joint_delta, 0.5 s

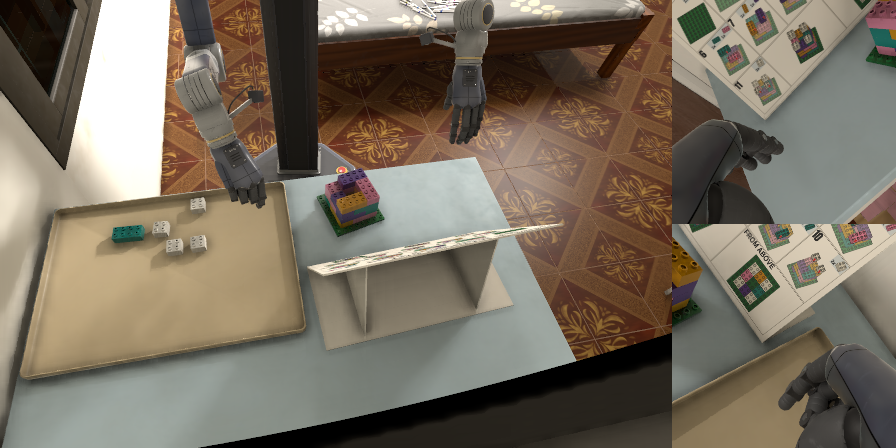R joints -9 22 -3 91 15 -78 -23, 520 -61 117, 1 -1 -100, 80 60 0, 23, tips 15 21 125, 15 73 126, 6 43 74, -10 40 66, -21 40 59. L joints 106 101 -136 117 35 -11 51, 303 411 132, 0 0 -100, -100 0 0, 96, tips 15 12 123, 21 -106 124, 4 -106 125, -12 -107 122, -28 -104 102. Torso joints 610. Base. Camera 1063 81 836, -55 4 -84, 2 100 4

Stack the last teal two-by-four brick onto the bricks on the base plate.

R598474549503471520436499t500500500i500500500m500501500r500500500l500500500 L500500500500500500500500t500500500i500500500m500500500r500500500 B500500500
